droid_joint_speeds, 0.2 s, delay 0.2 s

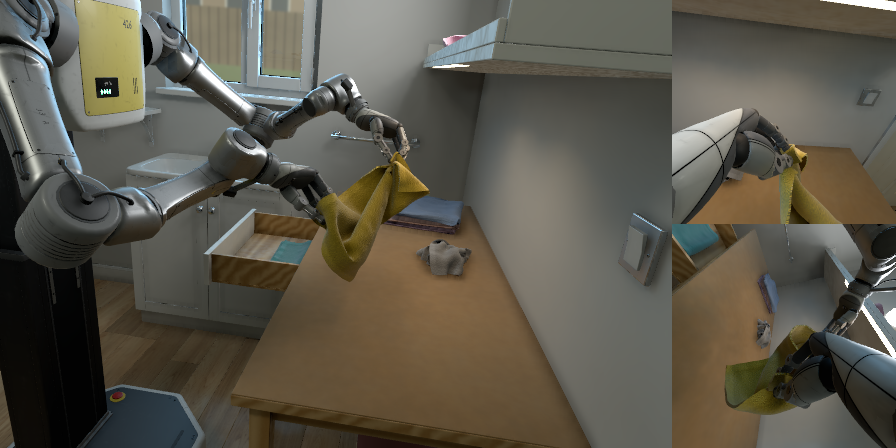R joints 35 37 -66 119 -6 -55 13, 598 -26 1052, 70 -10 -71, 32 93 18, 0, tips 18 45 135, 27 57 136, 4 52 136, -12 51 132. L joints 36 39 -30 110 31 -64 81, 726 153 1159, 21 -61 -76, -96 -27 -5, 0, tips 19 -54 132, 25 -71 135, 6 -67 135, -12 -66 131. Torso joints 898. Base. Camera 729 -947 1363, -10 94 -33, 99 14 8

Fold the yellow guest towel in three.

[0.18, 0.18, 0.10, 0.17, 0.53, -0.04, 0.01, 1.00, 0.000, 0.000, 0.000, 0.000, 0.000, 0.000, 0.000, 0.000, 0.000, 0.000, 0.000, 0.000, -0.11, 0.06, -0.03, -0.26, 0.27, 0.40, -0.33, 1.00, 0.000, 0.000, 0.000, 0.000, 0.000, 0.000, 0.000, 0.000, 0.000, 0.000, 0.000, 0.000, -0.001, 0.000, 0.000, 0.00]
